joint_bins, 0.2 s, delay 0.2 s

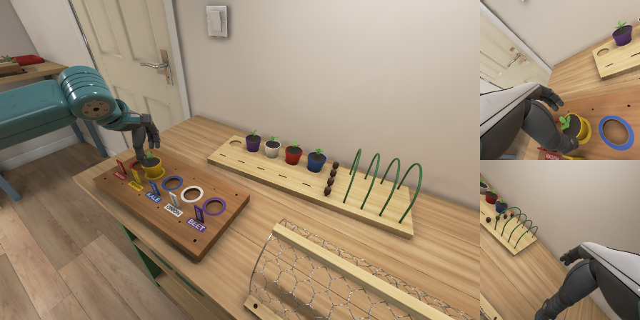R joints 89 54 -28 118 70 -115 43, 502 -308 239, 0 0 -100, 100 0 0, 96, tips 15 -12 123, 21 106 124, 4 106 125. L joints 32 89 -7 120 63 -80 59, 492 465 102, 0 -1 -100, -88 -48 0, 65, tips 15 -7 124, 24 -86 125, 6 -87 126. Torso joints 174. Base. Head 27 37. Camera 205 40 419, 70 37 -61, 46 -89 0

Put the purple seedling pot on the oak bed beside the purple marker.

128 129 129 129 129 128 128 255 128 128 128 128 128 128 128 128 128 163 98 109 115 120 115 98 172 128 128 128 128 128 128 128 128 128 128 128 128 128 128 128
